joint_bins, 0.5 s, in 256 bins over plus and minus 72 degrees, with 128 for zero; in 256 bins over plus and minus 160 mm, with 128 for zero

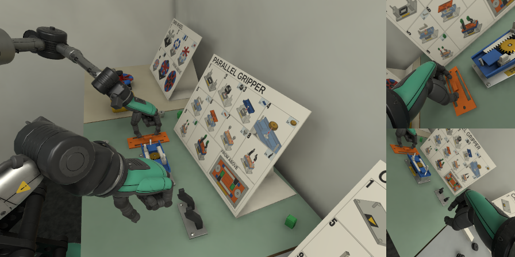R joints -9 82 26 131 85 -65 9, 422 -272 981, 0 0 -100, 87 50 0, 7, tips 15 31 124, 15 63 125, 7 44 74, -10 40 66, -21 39 60. L joints 82 57 -89 121 39 -70 74, 494 151 851, 0 0 -100, -100 -1 0, 26, tips 15 -18 124, 15 -75 126, 6 -44 74, -10 -40 66, -22 -40 59. Torso joints 227. Base. Camera 406 -577 1342, 27 79 -55, 95 -31 2

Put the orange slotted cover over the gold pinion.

128 128 128 128 128 128 128 19 128 128 128 128 128 128 128 128 128 128 128 128 128 128 128 126 128 127 127 126 130 129 70 128 128 128 128 128 128 128 128 128 128 128 128 128 128 128 128 128 128 128
